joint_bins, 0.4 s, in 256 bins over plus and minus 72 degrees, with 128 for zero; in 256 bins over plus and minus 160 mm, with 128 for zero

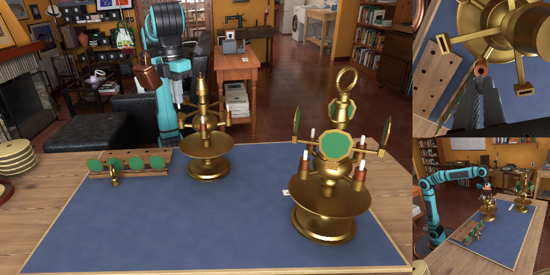R joints -31 1 81 0 97 62, 573 312 1123, 0 0 -100, 51 86 0, 7. Base. Camera 1294 641 1405, -83 -29 -47, -28 96 -8

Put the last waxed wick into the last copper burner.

128 128 129 128 127 128 16 128 128 128
